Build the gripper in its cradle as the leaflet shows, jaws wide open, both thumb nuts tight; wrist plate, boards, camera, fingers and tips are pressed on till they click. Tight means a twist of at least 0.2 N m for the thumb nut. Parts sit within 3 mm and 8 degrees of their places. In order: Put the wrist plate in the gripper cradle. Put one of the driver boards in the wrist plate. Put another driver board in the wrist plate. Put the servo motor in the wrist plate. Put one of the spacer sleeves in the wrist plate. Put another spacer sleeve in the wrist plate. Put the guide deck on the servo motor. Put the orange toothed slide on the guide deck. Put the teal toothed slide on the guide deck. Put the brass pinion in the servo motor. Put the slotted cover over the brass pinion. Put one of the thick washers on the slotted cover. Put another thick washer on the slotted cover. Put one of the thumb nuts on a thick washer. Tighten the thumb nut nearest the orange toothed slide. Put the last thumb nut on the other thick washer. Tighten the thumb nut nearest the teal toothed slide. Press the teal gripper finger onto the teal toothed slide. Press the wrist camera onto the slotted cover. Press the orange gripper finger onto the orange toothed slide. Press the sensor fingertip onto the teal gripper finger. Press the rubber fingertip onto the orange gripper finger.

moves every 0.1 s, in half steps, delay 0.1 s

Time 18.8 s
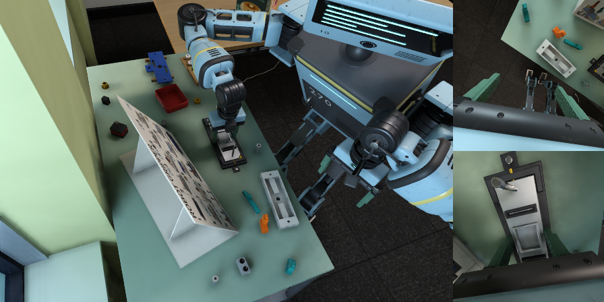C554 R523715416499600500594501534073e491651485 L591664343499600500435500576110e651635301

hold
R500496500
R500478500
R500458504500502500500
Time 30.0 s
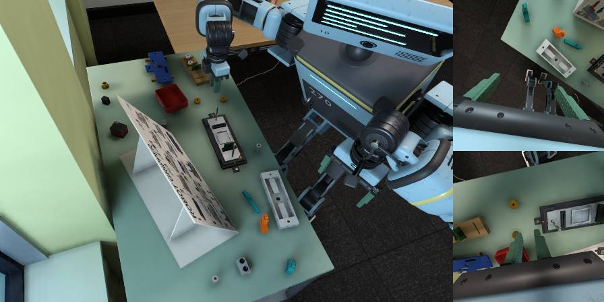C554 R512692455500600500540500408023e509645531 L591664343499600500435500576110e651636301

R460518602500498502500e588514580
R460520600500496502500e588516568
R460522600e584514554
R462524598502498500500e576508544
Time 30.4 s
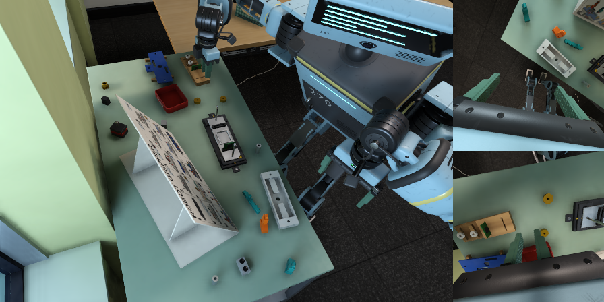C554 R503696480500600500542500409023e534649552 L591664343499600500435500576110e651636301

R462528598502496500500e570508536
R466528584
R474526562
R484518538
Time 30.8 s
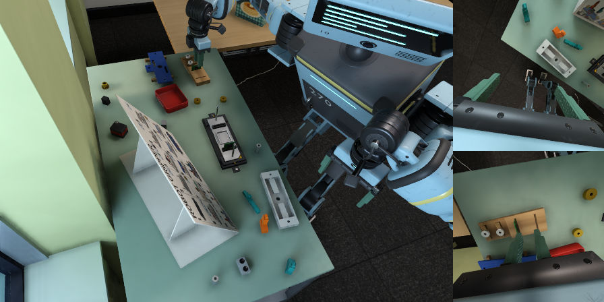C554 R495702500500600500544500410023e546650558 L591664343499600500435500576110e651636301

hold
hold
hold
R500500500
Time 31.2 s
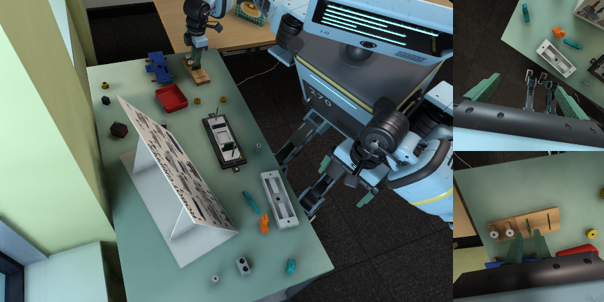C554 R494703503500600501544500410023e547650558 L591664343499600500435500576110e651636301

R500504500
R500522500
R502538500498498500500
R502540502
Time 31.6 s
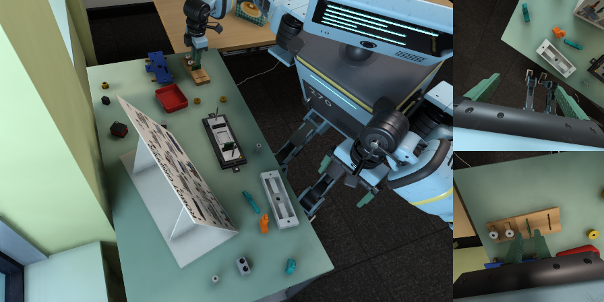C554 R494707503500600501544501410023e547650558 L591664343499600500435500576110e651636301

R500530502e500504500
R500516500e498508498
hold
hold
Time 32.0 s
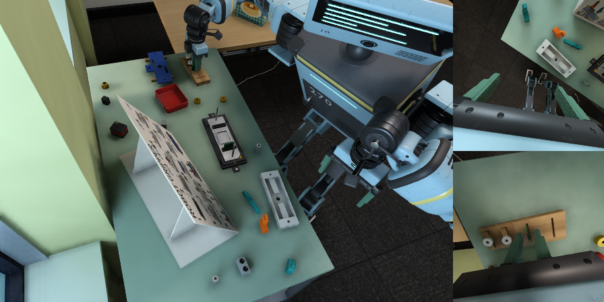C554 R494712503500600500544500410023e547650558 L591664343499600500435500576110e651635301

hold
R500500500500500500477
hold
hold
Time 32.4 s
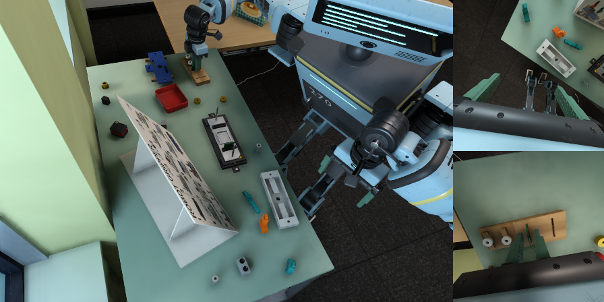C554 R495712503500600500544500410006e547650558 L591664343499600500435500576110e651636301

hold
R500498500
R500488500
R500474500
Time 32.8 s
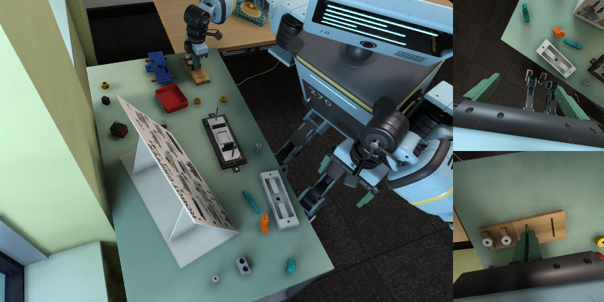C554 R494711503500600500544500410004e547650558 L591664343499600500435500576110e651636301

R500464500
R502462500
R500462500
R500466500
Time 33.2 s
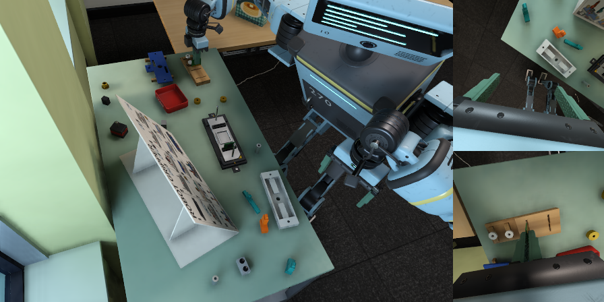C554 R495703503500600500544500410004e548650558 L591664343499600500435500576110e651636301

R500478500
hold
hold
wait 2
R508496480e492506498
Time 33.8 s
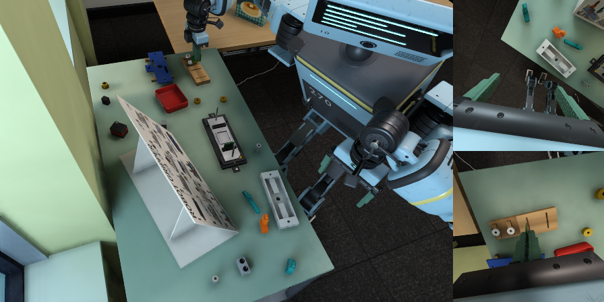C554 R495700503500600500544500410004e547649558 L591664343499600500435500576110e651636301

R518492456500502500500e476508492
R526486430500504500500
R530480414500504500500
R532476406500504500500
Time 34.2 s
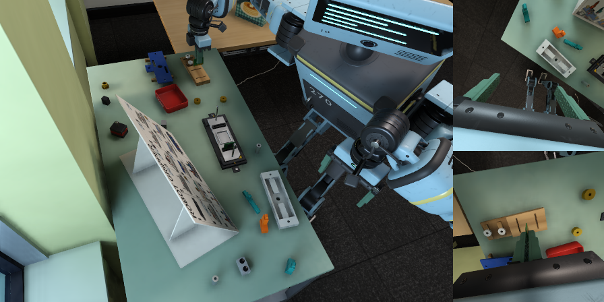C554 R498698492500600500543500410004e539649555 L591664343499600500435500576110e651635301

R530472404500504500500
R528470404500504498500
R526468404500504498500
R526466404500504500500
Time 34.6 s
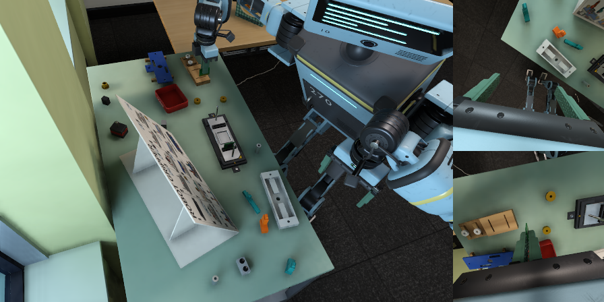C554 R504693474500600500540501408004e525647546 L591664343500600500435500576110e651635301

R528468404500504500500
R528472404498504500500
R530478404498504500500
R532490408500504500500e442480400 Le500500502
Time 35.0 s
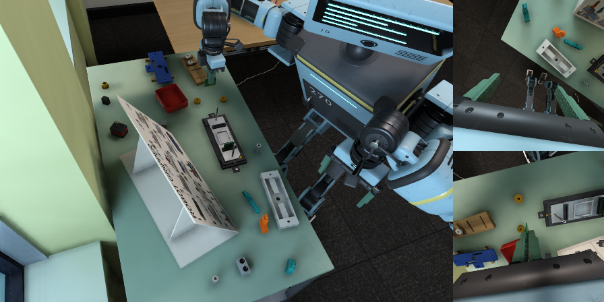C554 R510685450499600500537500407004e503643522 L591664343500600500435500576110e651635301

R530502414500504500500
R526520428
R524540444
R516562462500502500500
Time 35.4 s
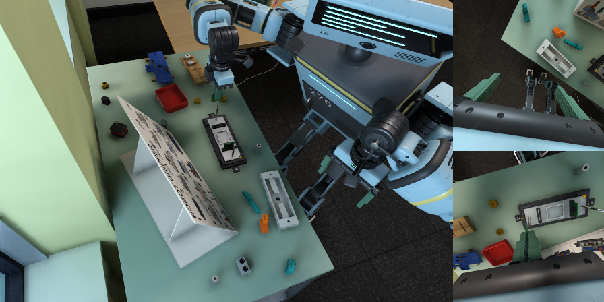C554 R516688433499600500535501406004e495642504 L591664343499600500435500576110e651635301

R510572474
R506568486
R504552496498500500500
R502528500
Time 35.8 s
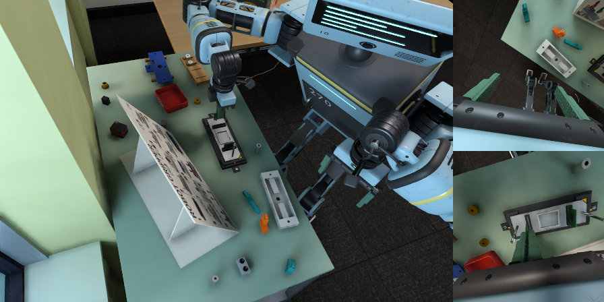C554 R518700428499600501534501406004e494647500 L591664343499600500435500576110e651635301

R500508500
hold
hold
R500508500502500500500
R500516500e500498492
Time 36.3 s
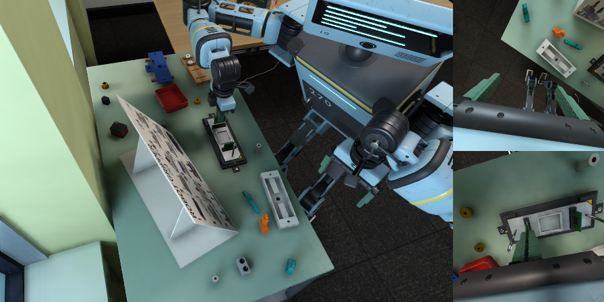C554 R518704428499600500534500406004e494649500 L591664343499600500435500576110e651635301

R500518500502498500500
R500516500
R500518500
R500520500
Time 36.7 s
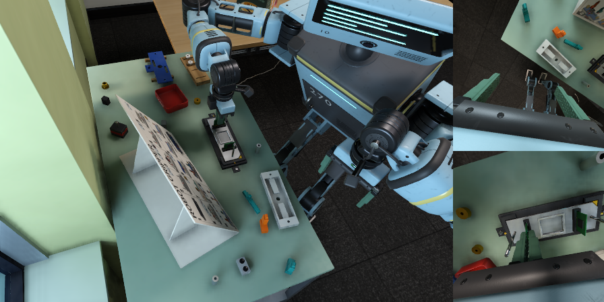C554 R518708428499600501535501406004e494649499 L591664343499600500435500576110e652635301

hold
R498510500
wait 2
R498504500
R498498500
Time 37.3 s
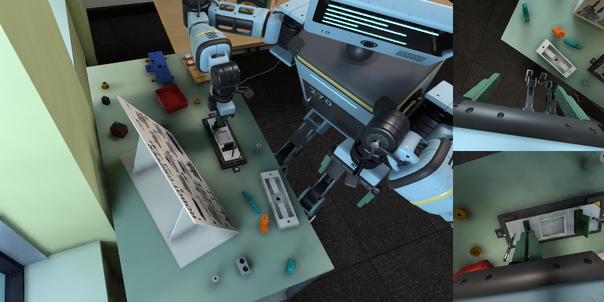C554 R518709428499600501535501406004e494649499 L592664343499600500435500576110e652635301

hold
hold
hold
R498498500500500500514
R498498500500500500512
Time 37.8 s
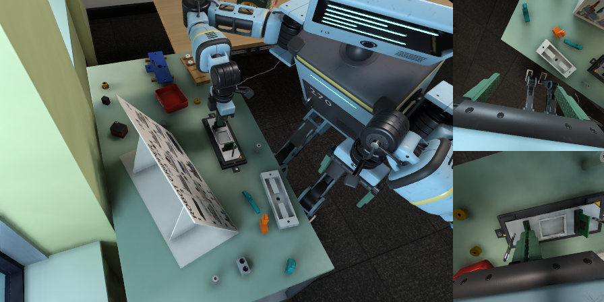C554 R518709428500600501535501406005e494649500 L591664343499600500435500576110e652635301

R500498500
hold
R500488500
R500468500
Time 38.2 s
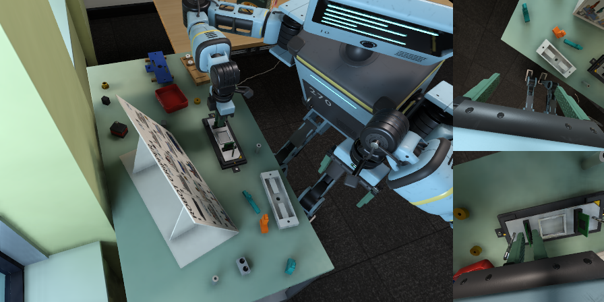C554 R518708428500600501535501406016e494649499 L591664343499600500435500576110e652635301

R498450500500502500500
R494442500500506500500
R488444500500514500500
R478454500498520502500
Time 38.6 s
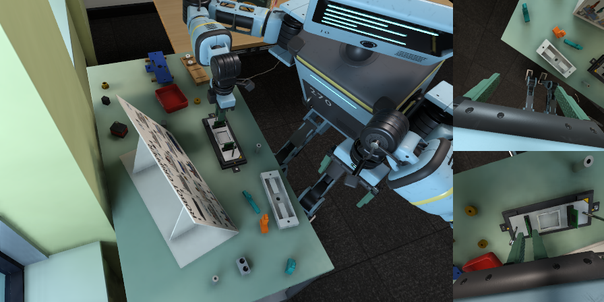C554 R517699428499600501533501406016e494646500 L591664343499600500435500576110e652635301

R466466500496530502540
R452474498496540500540
R440482498494552500540e506490520
R426488498494562500528e506490522
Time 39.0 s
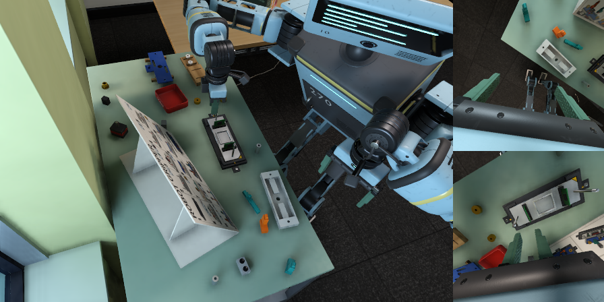C554 R509690427499600498507499400041e495642504 L591664343499600500435500576110e652635301

R416494498492570500500
R410502496492572498500
R408506496492574498500
R408508494490574498500
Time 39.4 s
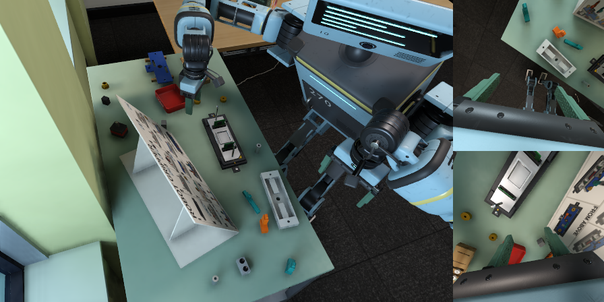C554 R490690427498600494456494411062e496643506 L591664343499600500435500576110e651635301

R406508492490572496500
R404510492490572496500
R402510490490572496500e494500480
R402510488490572494500e492498472
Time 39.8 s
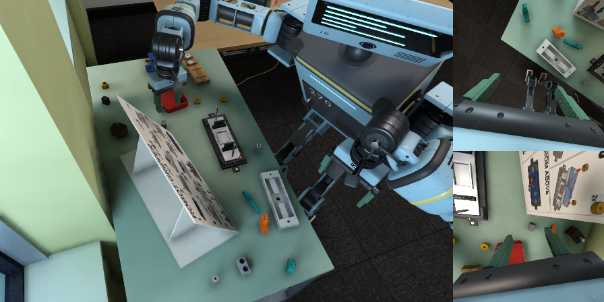C554 R470692426496599489415491448062e495644504 L591664343499600500435500576110e651635301

R400510482490572492500e490502462
R398512478488572492500e488504452
R402510476488568492500
R408512474490562492500
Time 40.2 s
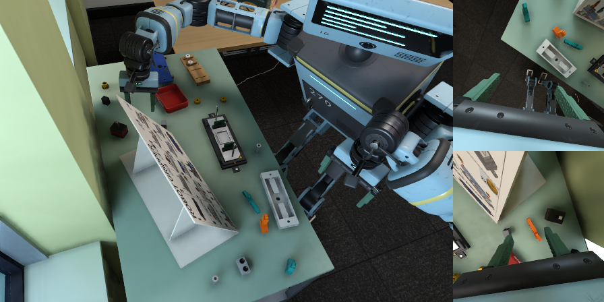C554 R448694423495599484400495500062e492645494 L591664343500600500435500576110e651635301

R426514476492550494500
R448516480494534496500
R472514488498518498500
R488506494
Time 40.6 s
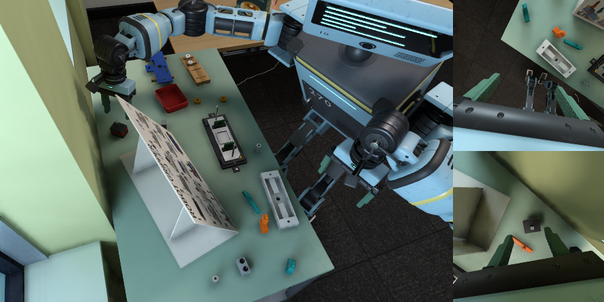C554 R434698419494598481406501533062e491647483 L591664343499600500435500576110e651635301

hold
R500498498500500502500
hold
hold
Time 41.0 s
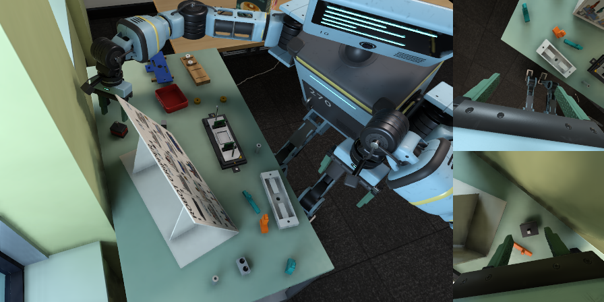C554 R433698418493598481406500534062e491646483 L591664343499600500435500576110e651635301

R500518500
R502536502
R502548502500498500500
R500550502
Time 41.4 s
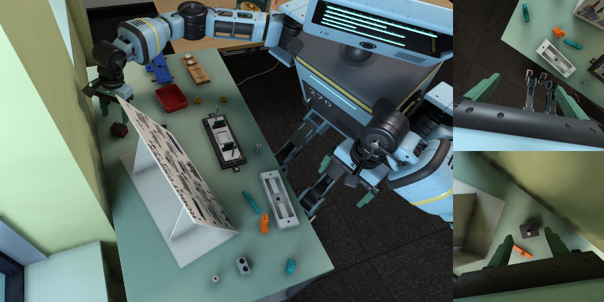C554 R433701418493598481406500534062e491648483 L591664343499600500435500576110e651635301

R500550500
R500546500
R500536500
R498524500
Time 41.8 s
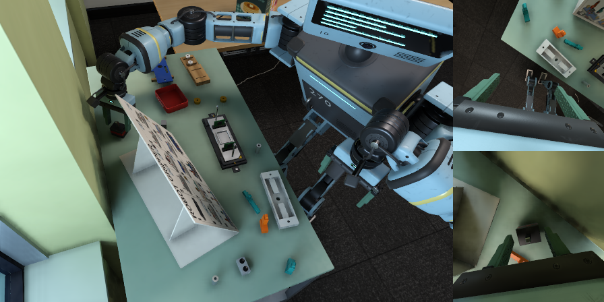C554 R433713419493598481406500533062e491653483 L591664343499600500435500576110e651635301

R500512500
hold
hold
hold
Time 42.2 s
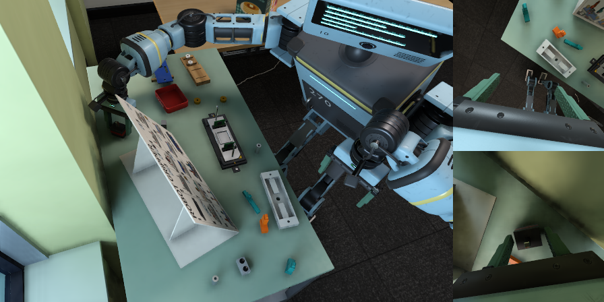C554 R433715419493598481406500533062e491654483 L591664343499600500435500576110e651635301

R500500500500500500471
hold
hold
hold
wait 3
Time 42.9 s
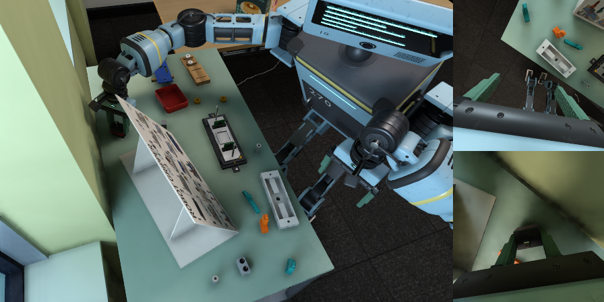C554 R433715419493598481406500533043e491654483 L591664343499600500435500576110e651635301

hold
R500492500
R500482500
R500468500
R500456500
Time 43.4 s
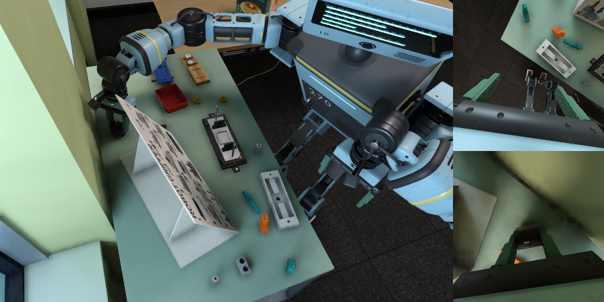C554 R433712419493598481406500533043e491653483 L591664343500600500435500576110e651635301

R500454500
R500460500
R500472500
hold
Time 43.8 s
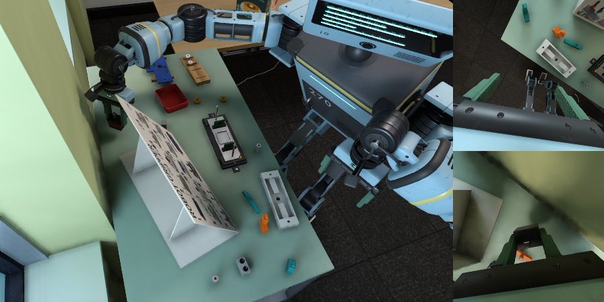C554 R433703419493598481406500534043e491649484 L591664343499600500435500576110e651635301

hold
hold
hold
R516484508500494500500
R536468516502484502500
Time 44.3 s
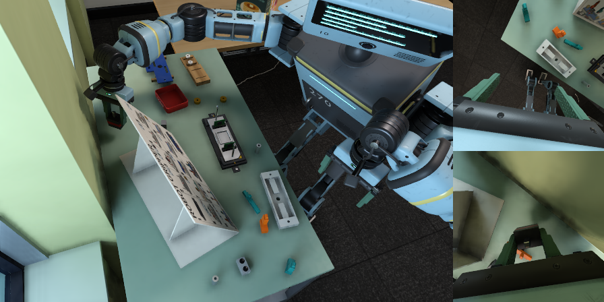C554 R433703419493598481406500533043e491649485 L591664343500600500435500576110e651635301

R562464526506468502500
R586472532510450502500
R600480532510438502500e510486560
R606484526510430500500e512486552
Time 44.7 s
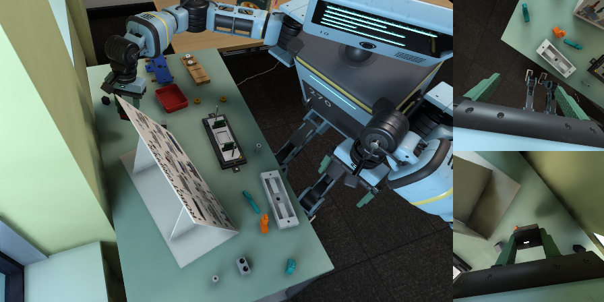C554 R448696424496599484400496505043e493646498 L591664343499600500435500576110e651635301

R606488516510424498500
R602492508510424498500
R598492500508424498500
R594494494506422496500
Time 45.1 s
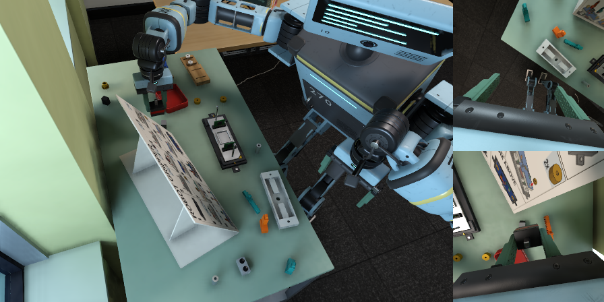C554 R470693427503600491412498452043e495645504 L591664343499600500435500576110e652635301

R594498488506422494500
R592500484504424494500e494498478
R592500482502424492500e494492476
R594502480500424490500
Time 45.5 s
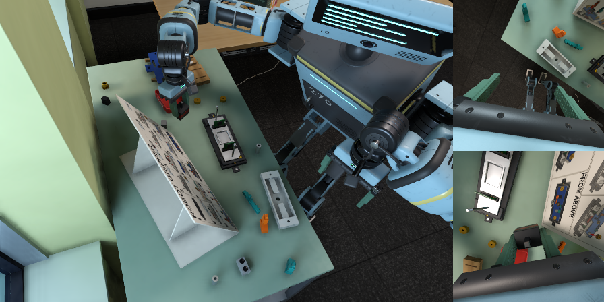C554 R490693424510599498453503412043e494644500 L591664343500600500435500576110e652635301

R596508476500424490500
R596518476498426488500
R596528476496432488500
R588538478496440488500
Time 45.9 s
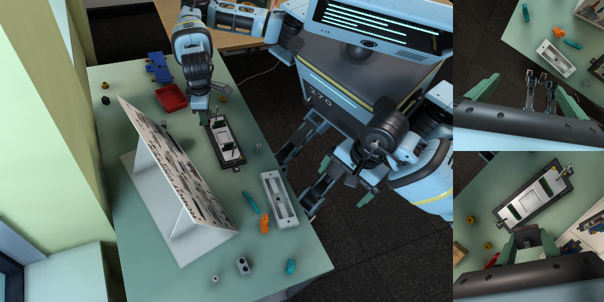C554 R511696419517598505508503400043e492647491 L591664343500600500435500576110e652635301

R562544486498458492500
R534542492498478496500
R514526496498492498500
hold
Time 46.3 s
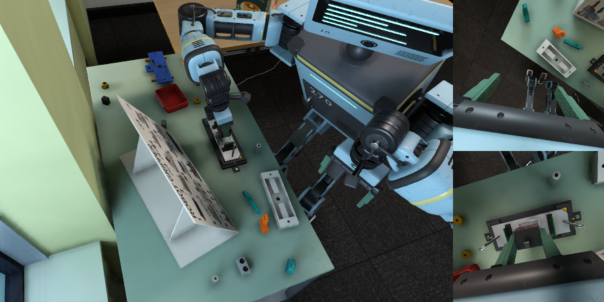C554 R523704416521598508535501406043e491652485 L591664343500600500435500576110e652635301

hold
hold
R498506500
R498514500500500502500e500500498
R498514500e498498502
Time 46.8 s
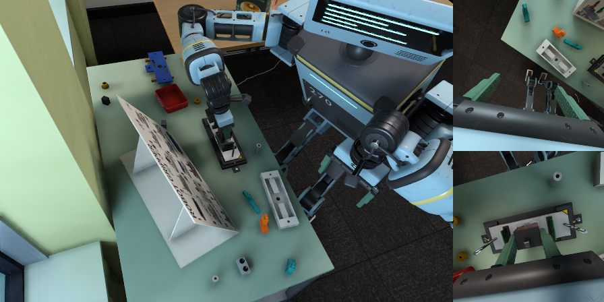C554 R523706416521598508535500406043e491652485 L591664343499600500435500576110e652635301

R500510500
R500510500
R500510500
R500508500
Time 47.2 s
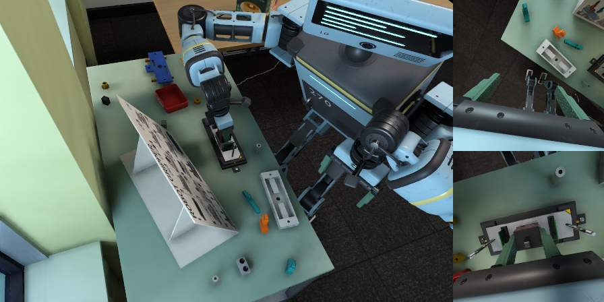C554 R522709416520598508535501406043e491652485 L591664343499600500435500576110e651635301

hold
hold
R500502500500500502514
R500502500500500502512
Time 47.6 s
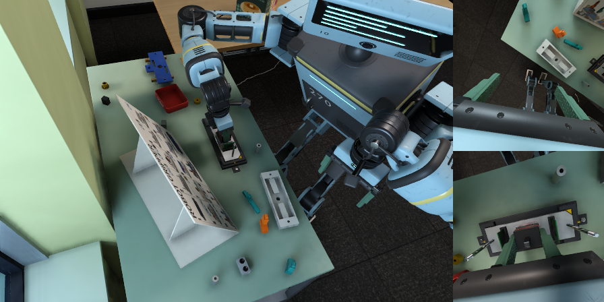C554 R523709416520598508535500406043e491653485 L591664343499600500435500576110e651635301

hold
hold
R500488500
R500470500
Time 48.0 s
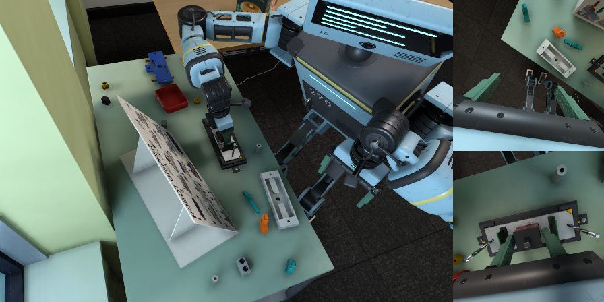C554 R523708416519598508535501406055e491652485 L591664343500600500435500576110e651635301

R500452500
R500440500
R500434506498498502500
R502428516496494508500
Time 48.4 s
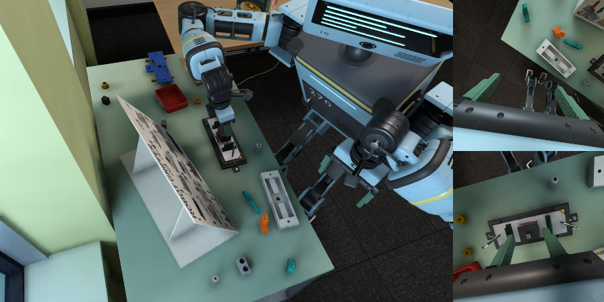C554 R522696416518598507535500406055e491647486 L591664343499600500435500576110e651635301

R502424526492490514500
R504422534490486518500e506454532
R504430536492486520500
R502448530494490518500
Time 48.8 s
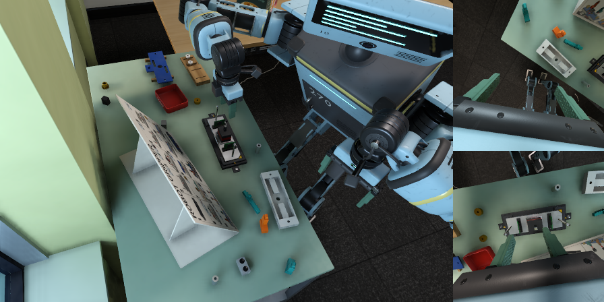C554 R523680423505600502543499410055e492638492 L591664343499600500435500576110e652635301

R502470520496494510500
R500488508498496504500
hold
hold
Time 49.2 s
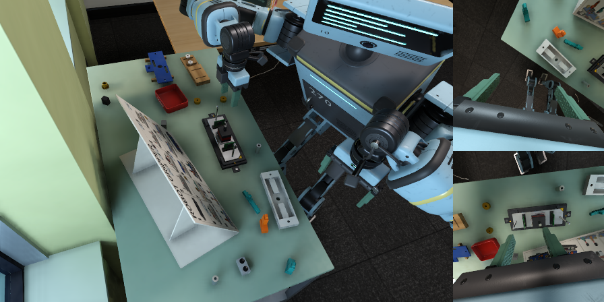C554 R523676425500600500546500411055e493636494 L591664343499600500435500576110e652635301

R500500500
hold
B499498496
B499492485
B498483470
B496476457
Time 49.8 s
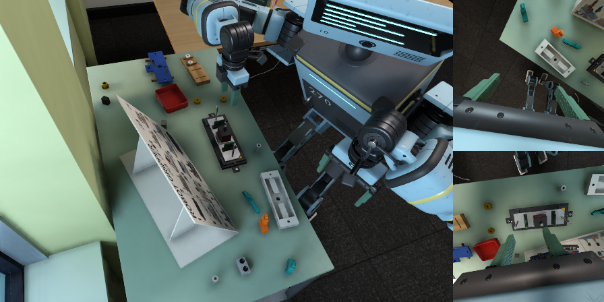C554 R522676430500600500544500410055e494636503 L588664345499600500437500578110e643635303

B495472449
B495471448
B496474453
B497480463
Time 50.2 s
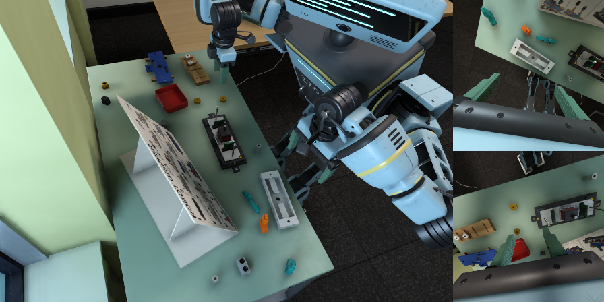C554 R515676457500600500530500405055e498636533 L567664364500600500450500586110e616635314

B498487476
hold
hold
hold
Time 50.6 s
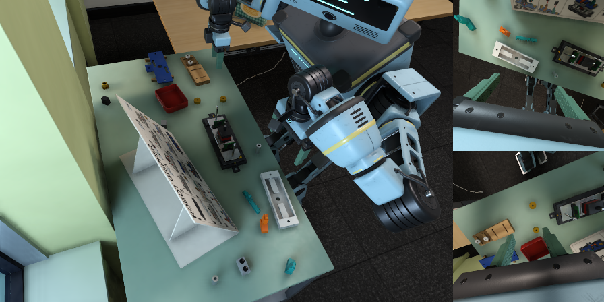C554 R513676469500600500524500403055e500636542 L560664372500600499455500589110e609635317

hold
hold
hold
hold
